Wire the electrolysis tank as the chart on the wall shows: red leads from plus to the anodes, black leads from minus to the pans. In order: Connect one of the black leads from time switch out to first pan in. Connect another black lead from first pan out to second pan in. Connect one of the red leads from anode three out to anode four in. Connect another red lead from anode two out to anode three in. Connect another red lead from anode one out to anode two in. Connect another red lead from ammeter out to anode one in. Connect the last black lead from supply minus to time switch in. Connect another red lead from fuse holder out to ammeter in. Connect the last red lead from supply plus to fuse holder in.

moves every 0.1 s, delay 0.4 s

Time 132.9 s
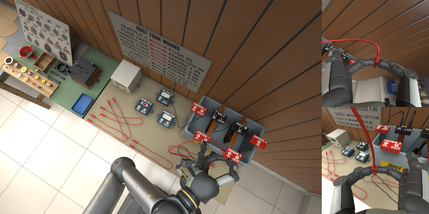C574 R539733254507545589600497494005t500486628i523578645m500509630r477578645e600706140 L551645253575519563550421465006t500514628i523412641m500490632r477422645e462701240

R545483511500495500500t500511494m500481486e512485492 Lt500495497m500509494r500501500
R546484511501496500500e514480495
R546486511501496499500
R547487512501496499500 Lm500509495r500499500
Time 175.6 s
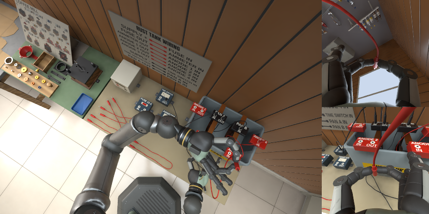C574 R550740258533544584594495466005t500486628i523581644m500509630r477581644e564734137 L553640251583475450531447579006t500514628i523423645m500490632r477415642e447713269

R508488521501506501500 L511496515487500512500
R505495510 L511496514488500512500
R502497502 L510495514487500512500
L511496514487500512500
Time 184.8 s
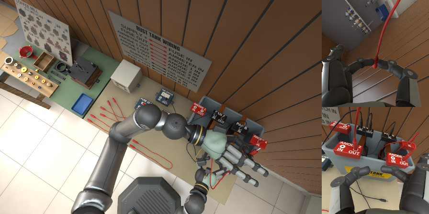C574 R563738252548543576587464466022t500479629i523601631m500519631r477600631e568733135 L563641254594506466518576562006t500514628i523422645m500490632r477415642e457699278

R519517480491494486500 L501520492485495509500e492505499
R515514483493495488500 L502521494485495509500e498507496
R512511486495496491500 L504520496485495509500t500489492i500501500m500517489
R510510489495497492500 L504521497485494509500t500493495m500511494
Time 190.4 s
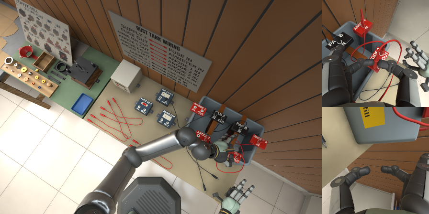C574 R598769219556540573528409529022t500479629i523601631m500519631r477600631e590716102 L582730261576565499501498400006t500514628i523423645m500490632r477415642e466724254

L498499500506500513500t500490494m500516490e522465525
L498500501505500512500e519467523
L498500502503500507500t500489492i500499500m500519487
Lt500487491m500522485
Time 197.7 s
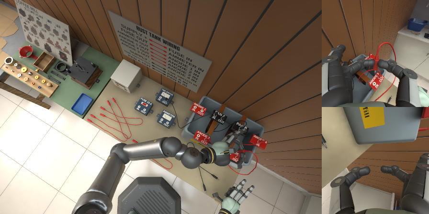C574 R598769219556540573528409529022t500479629i523601631m500519631r477600631e590716102 L581695262595528513513501401004t500514628i523424646m500492631r477424646e453724258

B479480498
B470472497
B468469497
B473474498
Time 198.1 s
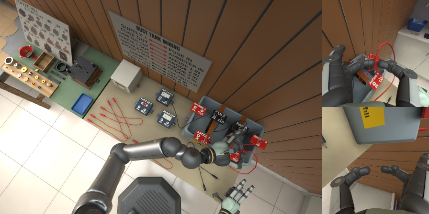C574 R598769218556540573528409529022t500479629i523601631m500519631r477600631e590716099 L581696262595528513513501401005t500514628i523423646m500492631r477423646e453724256

B484485499
hold
hold
hold
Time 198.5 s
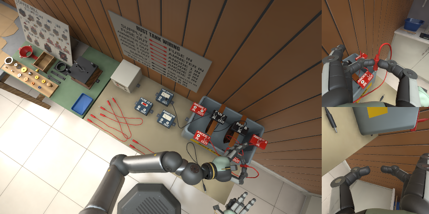C574 R598769198556540572529408528022t500479629i523601631m500519631r477600631e589716081 L581694241595528512512502401005t500514628i523423646m500492631r477423646e453724239

hold
hold
hold
hold
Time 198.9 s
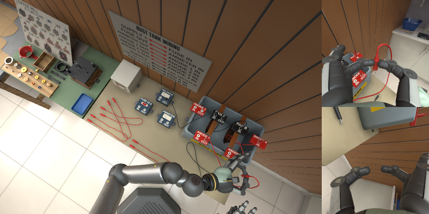C574 R598769197556541572529409529022t500479629i523601631m500519631r477600631e589716080 L582696241595528512513501401005t500514628i523423646m500492631r477423646e453724237

hold
hold
hold
L499506507
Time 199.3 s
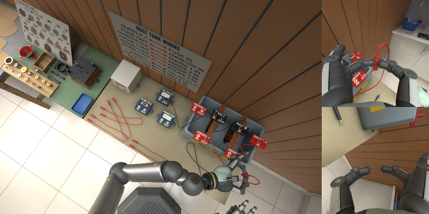C574 R598769196556540572529409528022t500479629i523601631m500519631r477600631e589716079 L582695239595528512512501401005t500514628i523423646m500492631r477423646e454724237

L499515517
L500525528500500498500
L501532535500499495500
L501537536500498489500t500490494i500499499m500515491
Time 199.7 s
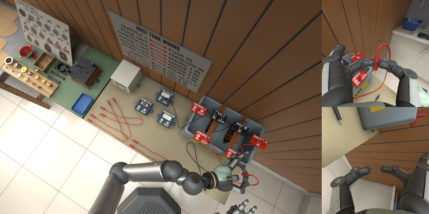C574 R598769197556540572529409529022t500479629i523601631m500519631r477600631e589716079 L582695240595528512512501401005t500514628i523423646m500492631r477423646e453724237

L500538532500497485500t500489492m500518488r500499499
L499535523500496485500t500487491m500520486
L499526513500497489500t500485490m500523484
L499513505501498494500t500484488m500525481
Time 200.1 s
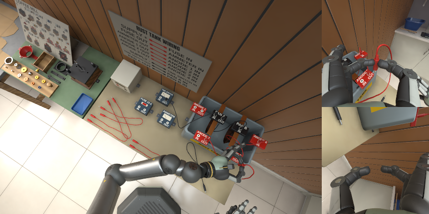C574 R598769196556540572529409529022t500479629i523601631m500519631r477600631e589716079 L583707253596523513513500401005t500514628i523423646m500492631r477423646e445729232

Lt500487491i500502501m500521486r500502501
Lt500489494i500504502m500518488r500504502
Lt500491496i500503501m500515491r500503501
Li500501500r500501500
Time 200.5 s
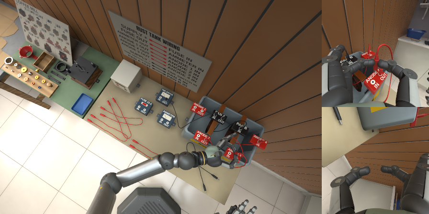C574 R598769196556540572529409529022t500479629i523601631m500519631r477600631e589716079 L582720262598506517517498401004t500513628i523422645m500492631r477422645e442734224

Lt500491495i500498500r500499499
L499499498
hold
hold
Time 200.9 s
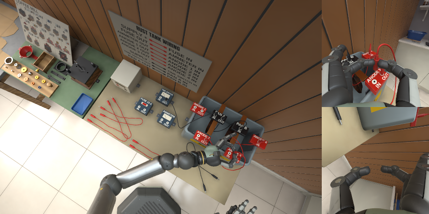C574 R598769196556540572529409529022t500479629i523601631m500519631r477600631e589716079 L582721262598504518518499402004t500514629i523425646m500492631r477425646e442734223

Li500499499m500516490r500499500
hold
hold
L497513499499500499500
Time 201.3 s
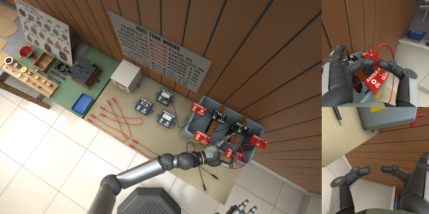C574 R598769196556540572529409529022t500479629i523601631m500519631r477600631e589716079 L582720262598504518518499402004t500514629i523423646m500492631r477424645e442734223

L495524498499500498500
L496522498t500490494m500517489r500499500e496502496
L498512499t500491495i500501500m500516490e499500500
L499505500
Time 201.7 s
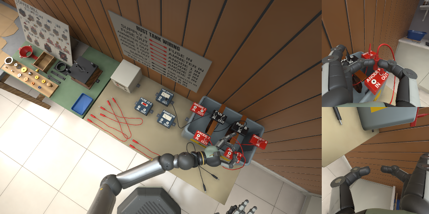C574 R598769196556540572529409529022t500479629i523601631m500519631r477600631e589716079 L582721262598504518518499402004t500514629i523422645m500492631r477423645e441735222

hold
hold
hold
L500500500500500499500
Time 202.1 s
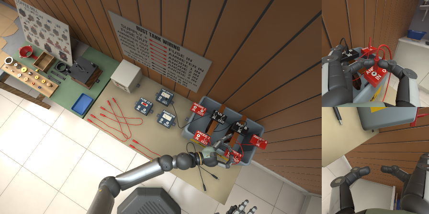C574 R598769196556540572529409529022t500479629i523601631m500519631r477600631e589716079 L581729262598503517518498402004t500514629i523422645m500492631r477422645e440735221

L502502500501500498500
L502505500
L500507500
L499504499
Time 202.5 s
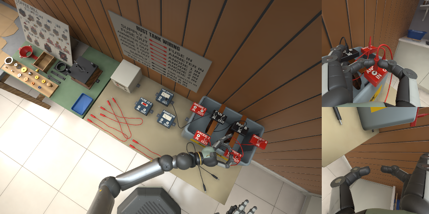C574 R598769196556540572529409529022t500479629i523601631m500519631r477600631e589716079 L582729262598503518518498402004t500514629i523423645m500492631r477422645e440735221

L499501499
Lr500501500
hold
hold
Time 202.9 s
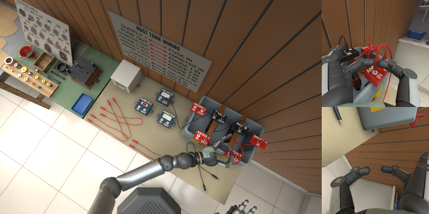C574 R598769196556540572529409529022t500479629i523601631m500519631r477600631e589716079 L582732262598501518518498402004t500514629i523423645m500492631r477422645e441736220

L499499499
L499497499
L500497499
L502498500
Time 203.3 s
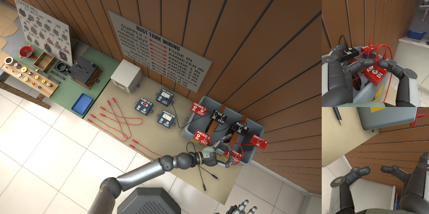C574 R598769196556540572529409529022t500479629i523601631m500519631r477600631e589716079 L582732262598501518518498402004t500514629i523423645m500492631r477423645e441736220

L502501500
L501505499
L500505499t500490494m500517489
Lt500488492i500499500m500520486
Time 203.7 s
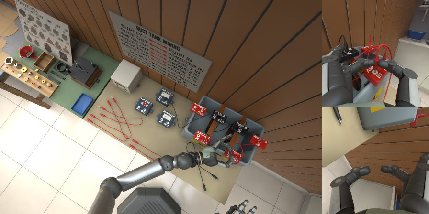C574 R598769196556540572529409529022t500479629i523601631m500519631r477600631e589716079 L583731262598501518518498402004t500514629i523423645m500492631r477423645e441736220

Lt500486491m500523484
Lt500484490m500525481
Lt500481487m500528476
L499505499t500481486m500529475
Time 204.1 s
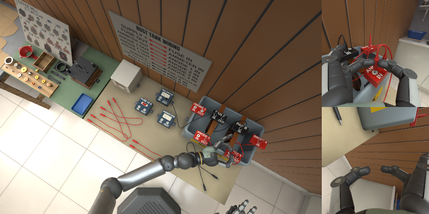C574 R598769196556540572529409529022t500479629i523601631m500519631r477600631e589716079 L583732262598501518518498402004t500514629i523423645m500492631r477423645e442736220

L499508499499500499500t500481486
L499511499
L499511499
L499513499
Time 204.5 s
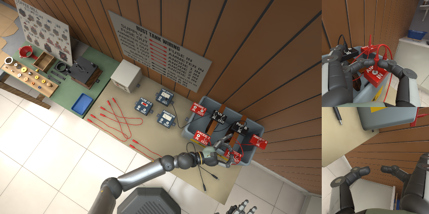C574 R598769196556540572529409529022t500479629i523601631m500519631r477600631e589716079 L583732262598501518518498402004t500513629i523422645m500492631r477423645e442736220

L499515499
L499515499
hold
hold
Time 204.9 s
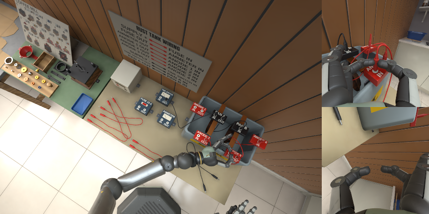C574 R598769196556540572529409529022t500479629i523601631m500519631r477600631e589716079 L583734262598499518518498402004t500513629i523422645m500492631r477423645e442736219

L500505499
L499500499t500481487m500529476r500499500
L499499500t500487491i500494497m500521483r500493497
Lt500498498i500486492m500504495r500484491
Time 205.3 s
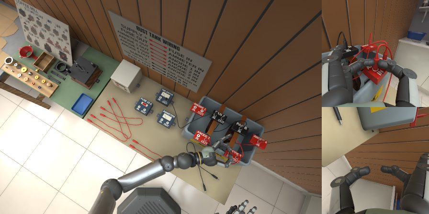C574 R598769196556540572529409529022t500479629i523601631m500519631r477600631e589716080 L583735262598499518518498402004t500513629i523422645m500492631r477423645e442736219

Lt500507501i500482489m500491499r500481488
Lt500508502i500483489m500489500r500486491
Lt500509502i500486490m500488501r500488491
Lt500505500m500493501r500491493
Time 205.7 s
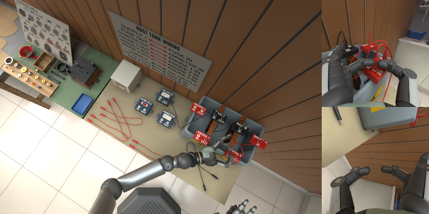C574 R598769197556540572529409529022t500479629i523601631m500519631r477600631e589716079 L583735262598501517517497402004t500513629i523420644m500492631r477419644e442736219

Lt500502499m500498500r500492493
Lt500500499i500499499m500501500r500494495
L499499499
hold
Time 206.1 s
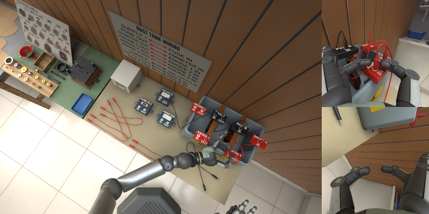C574 R598769196556540572529409529022t500479629i523601631m500519631r477600631e589716079 L583735262598501518518497402022t500520630i523400631m500481631r477402633e442736219

hold
L493498498r500501500
L487495497r500501501
L481491497r500501501
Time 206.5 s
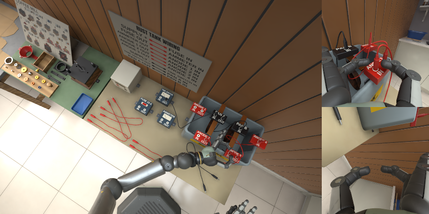C574 R598769196556540572529409529022t500479629i523601631m500519631r477600631e589716079 L583735262598501518518497402023t500521629i523398629m500481631r477395627e442736219

R498499499 L478488494r500501501
R495498501502499503500 L474486481
R490496502504498507500 L471484467e468501487
R485493503506498512500 L470483459r500501501
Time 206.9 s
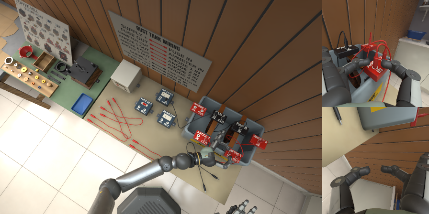C574 R598769196556540572529409529022t500479629i523601631m500519631r477600631e589716079 L580734262598501518518497402023t500521629i523398629m500481631r477396627e437737218

R481492504507497515500 L471485458501500500500
R479491505507496516500 L472494464503500502500
R479492505506496516500 L474504471506499505500
R483493505505497514500 L480515481509498507500
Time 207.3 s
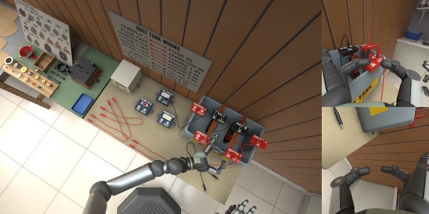C574 R595768197552541575535410526022t500479629i523601631m500519631r477600631e589714078 L568728252598501518518497402023t500521629i523398629m500481631r477397628e424737213

R488495503503498510500 L485524489511498509500
R493497502502499506500 L487529495512498511500
R498499500 L489529498512499512500
L491529499512499511500
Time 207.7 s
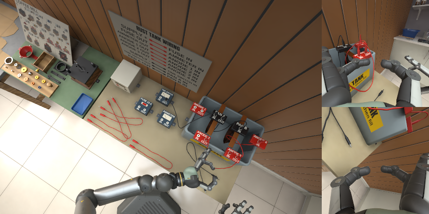C574 R587765199539544581554418519022t500479629i523601631m500519631r477600631e591711074 L557727237598505519519504402022t500521629i523398629m500481631r477398629e412736205

L492531501513499512500
L493531501512500512500
L493529502511500512500
L493529503511500512500e501499504
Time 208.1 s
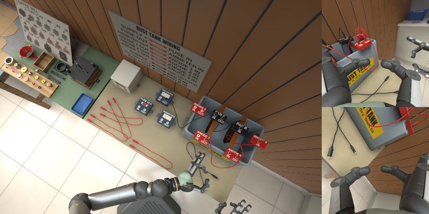C574 R584764200535545582560422518022t500479629i523601631m500519631r477600631e591710074 L552740236596517524519525405022t500521629i523398629m500481631r477398629e408735203

L494529503511501512500
L495523503509501510500
L496517502507501507500
L498508501
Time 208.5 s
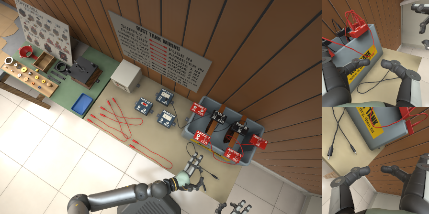C574 R584764200535545582560422518022t500479629i523601631m500519631r477600631e592710074 L549753237591530528513544411022t500521629i523398629m500481631r477398629e408735203

L499502499501500501500
L499500499
hold
hold
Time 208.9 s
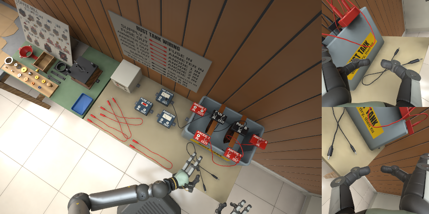C574 R584764200535545582560422518022t500479629i523601631m500519631r477600631e592710074 L548763238587538531506556417022t500521629i523398629m500481631r477398629e408735203

hold
Le500498507
Le499492522
R499499500 Le499487533
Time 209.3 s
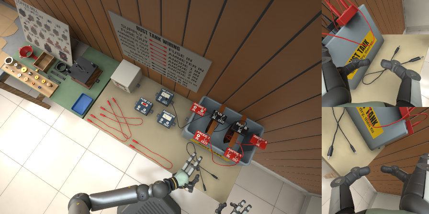C574 R584764200535545582560422518022t500479629i523601631m500519631r477600631e592710074 L548763238587538532506556417022t500521629i523398629m500481631r477398629e409735203

Le501485536
Le503484536
L498500500e505484534
Le506484532
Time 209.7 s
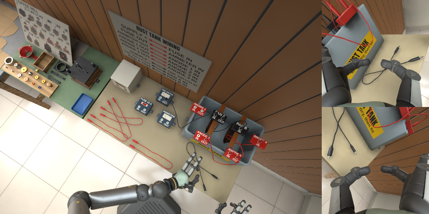C574 R584764200535545582560422518022t500479629i523601631m500519631r477600631e591710074 L548763238587538531506556417022t500521629i523398629m500481631r477398629e408732211

L499499500500500501500e508484530
Le510484528
Le511484526
L499500500e512484525
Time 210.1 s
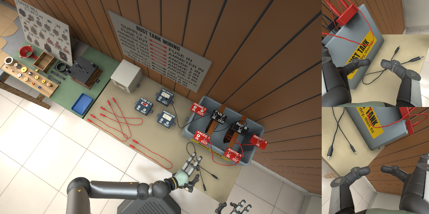C574 R584764200535545582560422518022t500479629i523601631m500519631r477600631e591710074 L548763238587538531506556417022t500521629i523398629m500481631r477398629e409725226

Le512485522
hold
L499499499
hold
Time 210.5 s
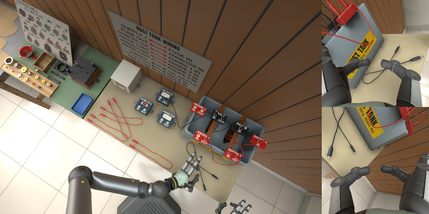C574 R584764200535545582559422518022t500479629i523601631m500519631r477600631e591710074 L548763238587538531505556417022t500521629i523398629m500481631r477398629e413718237

L499499499
hold
B500501502
B499505511
